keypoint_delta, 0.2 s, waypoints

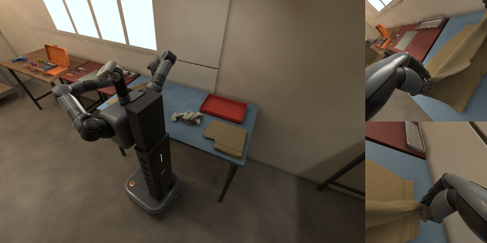R -279 849 1508, 6 100 -4, -46 7 89, 0, tips 17 31 123, 24 48 124, 6 47 125, -13 48 121. L -488 753 1147, 7 100 -2, 53 -5 -85, 0, tips 17 -41 124, 25 -59 125, 6 -57 125, -13 -53 121. Base. Camera 965, 1 70 71, 100 -1 0

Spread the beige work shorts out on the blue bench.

R482506512516497493515500492t504530488i499483492m500492495r500501500 L470508519509498497514499489t504470485i498517493m500509495r500501500 B500500500
